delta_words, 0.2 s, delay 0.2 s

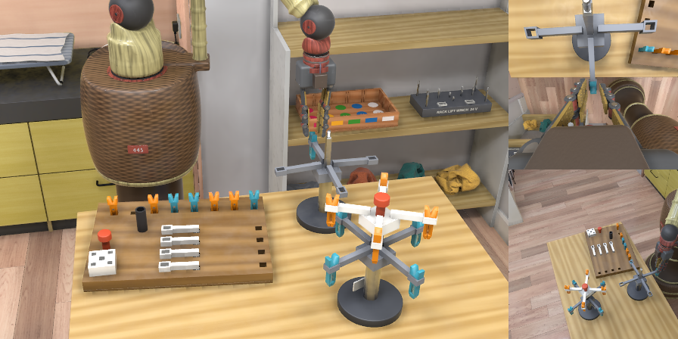R 151 858 1545, 1 100 -4, -98 0 -21, 27. Camera 1059, 0 54 84, 100 0 0

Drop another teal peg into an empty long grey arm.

R left 30 up 12 near 11 ccw 9
